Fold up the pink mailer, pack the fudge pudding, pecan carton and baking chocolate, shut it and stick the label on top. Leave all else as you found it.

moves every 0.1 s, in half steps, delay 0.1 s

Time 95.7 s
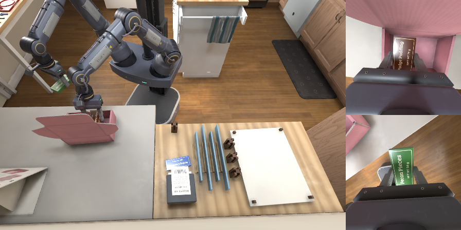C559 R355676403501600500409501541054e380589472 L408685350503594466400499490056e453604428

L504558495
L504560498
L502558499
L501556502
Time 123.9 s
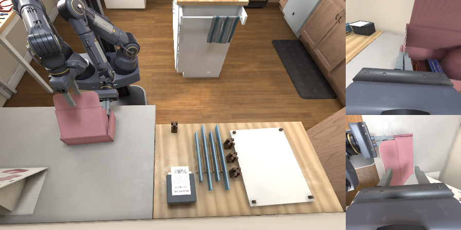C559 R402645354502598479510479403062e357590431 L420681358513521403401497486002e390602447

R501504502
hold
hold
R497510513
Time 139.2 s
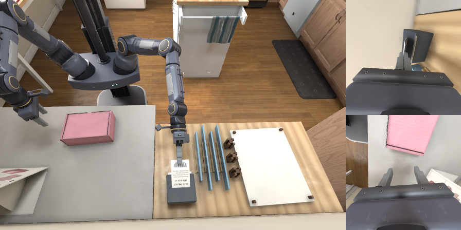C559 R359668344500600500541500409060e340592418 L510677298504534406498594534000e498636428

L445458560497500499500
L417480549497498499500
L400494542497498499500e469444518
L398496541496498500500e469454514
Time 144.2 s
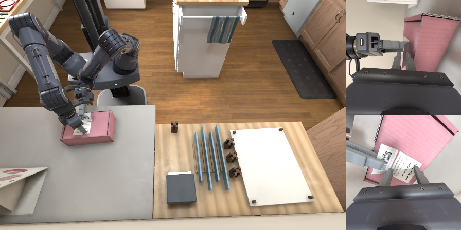C559 R392687343500600496566497425060e358600410 L390683357511518402499598518013e437616408

hold
hold
hold
hold
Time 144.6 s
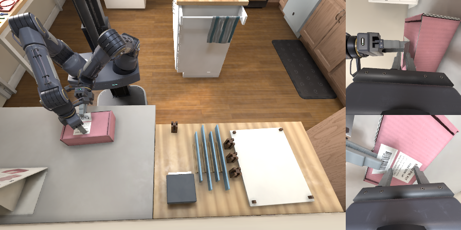C559 R392687343500600496566497425060e358601410 L390683357510518402499598517013e437616408

hold
hold
L501500502
hold
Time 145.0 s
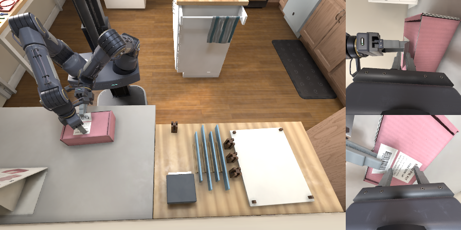C559 R392687343500600496566497425060e358601410 L390683357510518402499598518013e437616408

hold
L500500500
hold
hold
L499496516
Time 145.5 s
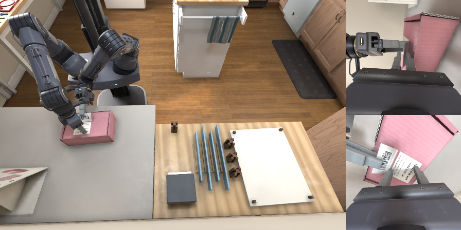C559 R392687343500600496566497425060e358601410 L390683357510518402499598518013e437616408

L499492532
L507482539
L518472536
L533464526e539470532
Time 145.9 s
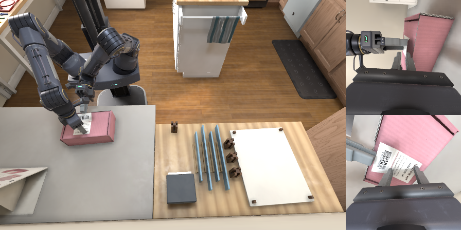C559 R392687343500600496566497425060e358601410 L391681362510518402499598518013e437614410

R500508500 L548456514e558462542
R500498500 L554454504e563458553
R500490500 L555454501e562460560
R498484510 L558458495
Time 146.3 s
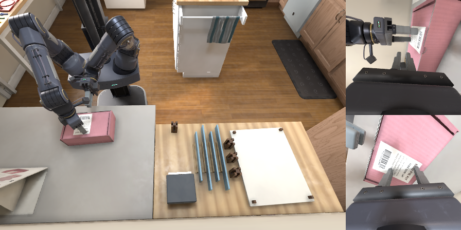C559 R392687343500600497566497425060e358601410 L400673366510518402499598518013e447606419

R497482520 L557460489
R497494524 L558460486
R498506521 L555464485
R498512514 L547470487
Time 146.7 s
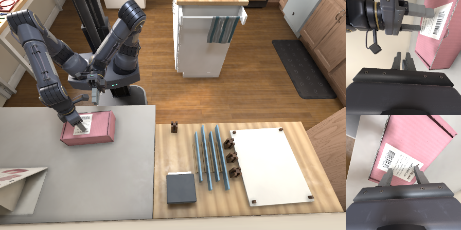C559 R391685346500600496566497425060e356598413 L412664363510518402499598518013e460598434

R498514505 L534478492
R499514503 L516488496
R498512501
R499512503
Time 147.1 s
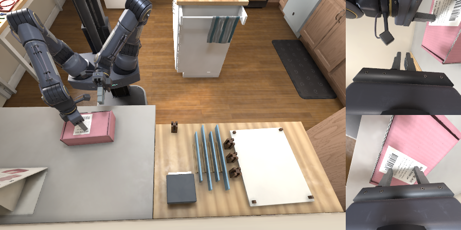C559 R391688347500600496566497425060e356598413 L420660361510518402499598518013e464595443

R498510501
R499500503
R497490504
R497484511
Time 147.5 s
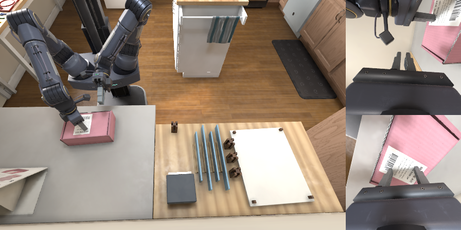C559 R391688347500600496566497425060e356598413 L420660361510518402499598518013e464595443

R497484520
R498494523 L499498503
R498506521
R497512513
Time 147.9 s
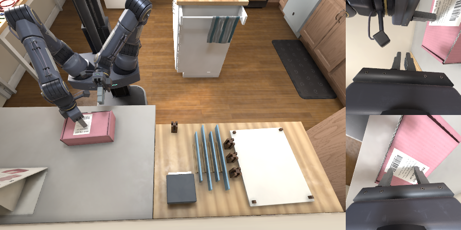C559 R391686351500600496566497425060e355596415 L420660361510518402499598518013e464595443

R498514505
R499512503
R499512503
hold
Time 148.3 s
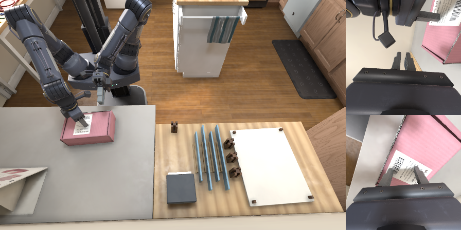C559 R391688352500600496566497425060e355596416 L420660361510518402499598518013e464595443

hold
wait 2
R499494503500500500531 L500498500500500500540
R496472502 L500498500500500500540
R484446504e485484519 L499498503500500500540
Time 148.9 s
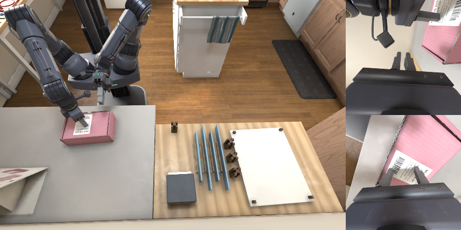C559 R390686352500600497566497425060e354596416 L420660360510518402499598518014e464595443

R467434506e474480524 L498498505500500500540
R447440507e461478525 L497498504500500500540
R430448509 L498498501500500500537
R420452510
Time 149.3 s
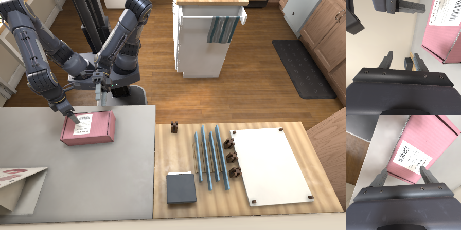C559 R382674353500600496566497425091e349592421 L420660361510518402498598518064e464595443

R424454510
R422452511
R429456510
R441464508
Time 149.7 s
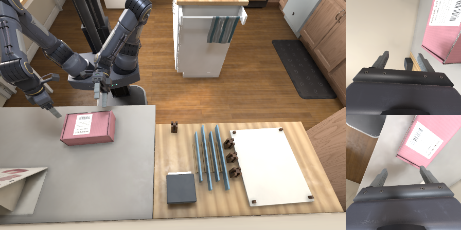C559 R365664355500600496566497425091e337588427 L420660361510518402499598518080e464595443

R460476505
R479488502
R490494503
R496496502
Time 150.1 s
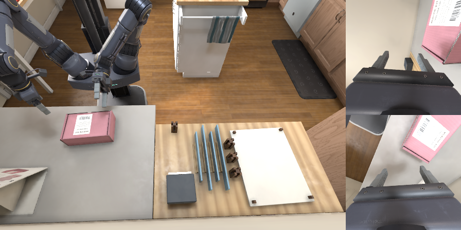C559 R358660356500600496566497425091e331587430 L420660361510518402499598518080e464595443

R499496503
hold
hold
hold
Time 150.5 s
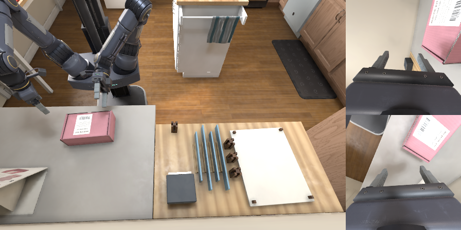C559 R357659356500600496566497425091e330587431 L420660361510518402499598518080e464595443

hold
hold
hold
hold
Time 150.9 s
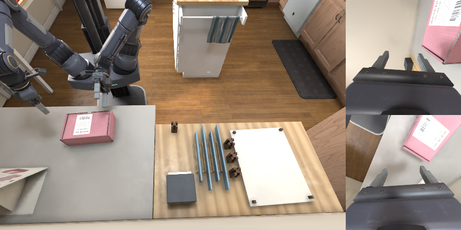C559 R357659356500600496566497425091e331587431 L420660361510518402499598518080e464595443

hold
